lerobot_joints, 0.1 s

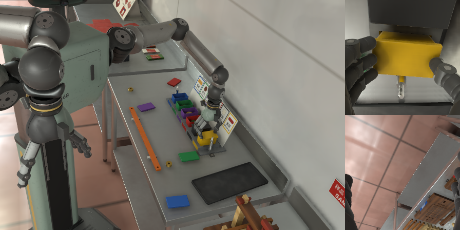R joints -14 147 35 100 -84 55 40, 455 -311 549, 0 0 -100, 0 100 0, 126, tips 0 -75 145, 23 74 147, 0 74 147, -23 74 147. L joints 56 91 -82 97 -64 -2 -24, 352 577 86, 0 -1 -100, 50 87 0, 66, tips 0 44 145, 23 -40 146, 0 -40 146, -23 -40 147. Torso joints 816. Base. Camera 961 -611 1101, -46 67 -58, 77 63 11
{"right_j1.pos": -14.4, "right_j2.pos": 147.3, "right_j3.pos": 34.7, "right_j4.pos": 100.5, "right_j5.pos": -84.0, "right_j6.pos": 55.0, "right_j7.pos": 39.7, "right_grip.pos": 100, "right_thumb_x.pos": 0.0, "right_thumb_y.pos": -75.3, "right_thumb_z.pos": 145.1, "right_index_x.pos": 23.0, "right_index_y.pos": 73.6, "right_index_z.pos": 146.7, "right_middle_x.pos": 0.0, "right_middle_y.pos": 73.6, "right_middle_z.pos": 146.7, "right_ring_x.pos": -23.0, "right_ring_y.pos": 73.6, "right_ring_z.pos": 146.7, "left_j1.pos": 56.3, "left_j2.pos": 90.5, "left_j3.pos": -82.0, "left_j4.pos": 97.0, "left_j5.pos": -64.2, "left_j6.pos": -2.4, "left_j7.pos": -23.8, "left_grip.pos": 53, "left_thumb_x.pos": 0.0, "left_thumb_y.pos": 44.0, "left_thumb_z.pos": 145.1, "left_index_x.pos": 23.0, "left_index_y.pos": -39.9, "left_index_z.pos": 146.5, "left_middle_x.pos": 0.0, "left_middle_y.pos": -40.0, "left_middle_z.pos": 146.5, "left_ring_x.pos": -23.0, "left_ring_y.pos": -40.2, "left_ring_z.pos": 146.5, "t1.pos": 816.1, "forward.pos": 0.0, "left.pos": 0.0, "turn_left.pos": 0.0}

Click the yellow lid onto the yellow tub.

{"right_j1.pos": -14.7, "right_j2.pos": 147.7, "right_j3.pos": 34.8, "right_j4.pos": 100.1, "right_j5.pos": -84.0, "right_j6.pos": 55.1, "right_j7.pos": 39.7, "right_grip.pos": 100, "right_thumb_x.pos": 0.0, "right_thumb_y.pos": -75.3, "right_thumb_z.pos": 145.1, "right_index_x.pos": 23.0, "right_index_y.pos": 73.6, "right_index_z.pos": 146.8, "right_middle_x.pos": 0.0, "right_middle_y.pos": 73.6, "right_middle_z.pos": 146.8, "right_ring_x.pos": -23.0, "right_ring_y.pos": 73.6, "right_ring_z.pos": 146.8, "left_j1.pos": 55.5, "left_j2.pos": 89.5, "left_j3.pos": -82.7, "left_j4.pos": 95.6, "left_j5.pos": -62.7, "left_j6.pos": -2.4, "left_j7.pos": -23.8, "left_grip.pos": 41, "left_thumb_x.pos": 0.0, "left_thumb_y.pos": 25.4, "left_thumb_z.pos": 143.0, "left_index_x.pos": 23.0, "left_index_y.pos": -30.5, "left_index_z.pos": 145.7, "left_middle_x.pos": 0.0, "left_middle_y.pos": -28.8, "left_middle_z.pos": 145.5, "left_ring_x.pos": -23.0, "left_ring_y.pos": -28.1, "left_ring_z.pos": 145.4, "t1.pos": 815.6, "forward.pos": 0.0, "left.pos": -0.1, "turn_left.pos": 0.0}
